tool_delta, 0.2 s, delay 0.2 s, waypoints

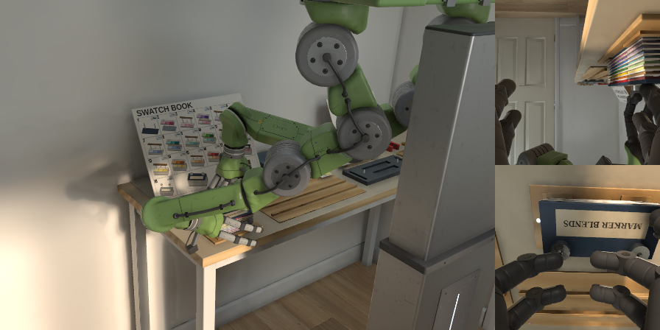R -23 649 1262, -5 100 5, -75 0 -66, 24, tips 18 -20 131, 18 20 131, -18 19 130, -18 -19 130. L 2 638 1119, 70 40 59, -63 -3 77, 126, tips 18 72 147, 18 -72 147, -18 -71 147, -18 71 147. Base. Camera 711, 2 39 92, 100 -4 0

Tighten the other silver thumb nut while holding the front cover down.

R502487507498500474499t500500500i500500501m500500500r500500500 L502499502502501497498t503497501i500500500m500500500r500500500 B500500500
